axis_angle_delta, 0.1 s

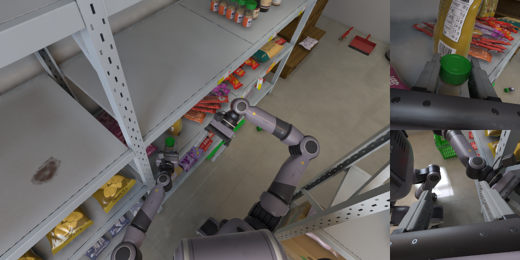R 350 -291 276, 2 84 -54, 100 -2 0, 75. L 547 -290 107, 61 -78 -13, -79 -62 1, 44. Camera 162 53 1023, 32 -44 -84, -75 -65 6

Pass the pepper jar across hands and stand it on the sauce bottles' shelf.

left position: 0.0 0.0 1.5; rotation: 0.02 0.60 -0.80 0.1; gripper: 3.5
